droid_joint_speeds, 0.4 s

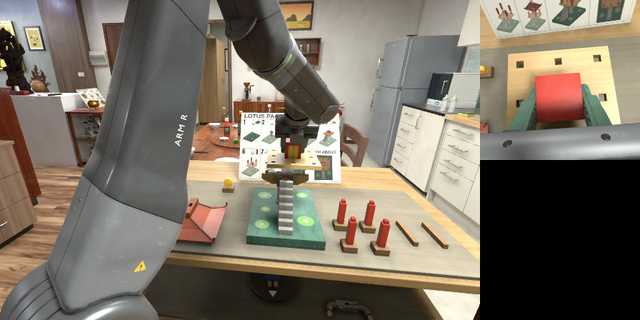R joints 37 32 87 -145 -37 -60, 616 -261 1081, 58 -1 -81, -2 -100 0, 46. Torso joints 473. Base. Camera -97 -183 1299, 93 11 -34, 11 -99 0

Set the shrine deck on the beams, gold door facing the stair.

[-0.07, 0.03, 0.15, 0.12, 0.18, -0.10, 0.68, 0.000, 0.000, 0.000, 0.000]
